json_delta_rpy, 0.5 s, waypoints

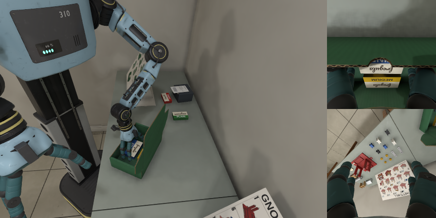R 438 -269 1170, 38 0 -93, 0 100 0, 112, tips 19 -66 131, 19 66 131, -19 66 131, -19 -66 131. L 336 77 828, 22 4 -97, -19 98 0, 112, tips 19 66 131, 19 -66 131, -19 -67 132, -19 66 131. Base. Camera 684 -289 1524, -36 66 -66, 84 54 8

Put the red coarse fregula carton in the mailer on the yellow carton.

{"right": {"position": {"x": 0.1, "y": 0.0, "z": 0.1}, "thumb": {"thumb_x": 0.0, "thumb_y": -0.4, "thumb_z": -0.1}, "index": {"index_x": 0.0, "index_y": -0.3, "index_z": 0.1}, "middle": {"middle_x": 0.0, "middle_y": -0.3, "middle_z": 0.1}}, "left": {"position": {"x": -0.8, "y": 4.2, "z": 80.2}, "rotation": {"roll": -0.2, "pitch": 0.0, "yaw": 0.5}, "thumb": {"thumb_x": 0.0, "thumb_y": 0.9, "thumb_z": -0.2}, "index": {"index_x": 0.0, "index_y": 0.3, "index_z": 0.1}, "middle": {"middle_x": 0.0, "middle_y": 0.1, "middle_z": 0.1}, "ring": {"ring_x": 0.0, "ring_y": -0.1, "ring_z": 0.1}}}
